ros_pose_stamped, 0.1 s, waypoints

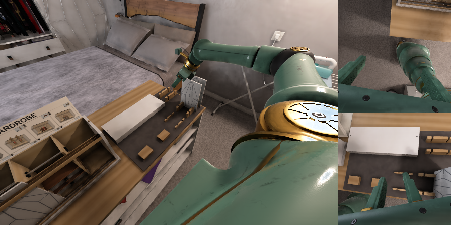R 498 -477 1095, 45 24 -86, 42 -91 -3, 32. L 279 320 1132, 0 0 -100, 0 -100 0, 110. Base. Head -43 46. Camera 93 -55 1482, 51 -47 -72, -68 -73 0
right_pose: {position: {x: 0.4978, y: -0.4767, z: 1.0954}, orientation: {x: -0.942, y: -0.202, z: -0.257, w: 0.072}}
right_gripper: {position: 0.0324}
left_pose: {position: {x: 0.2795, y: 0.3199, z: 1.1325}, orientation: {x: 1.000, y: 0.000, z: 0.001, w: 0.001}}
left_gripper: {position: 0.1100}
base: {forward: 0.0000, left: 0.0000, turn_left: 0.000}
head: {pan: -0.749, tilt: 0.806}

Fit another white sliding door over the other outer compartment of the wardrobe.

right_pose: {position: {x: 0.4976, y: -0.6047, z: 1.0910}, orientation: {x: -0.963, y: -0.097, z: -0.251, w: 0.030}}
left_pose: {position: {x: 0.2796, y: 0.3200, z: 1.1324}, orientation: {x: 1.000, y: 0.000, z: -0.001, w: 0.000}}
base: {forward: -0.0003, left: -0.0002, turn_left: -0.001}
head: {pan: -0.747, tilt: 0.807}
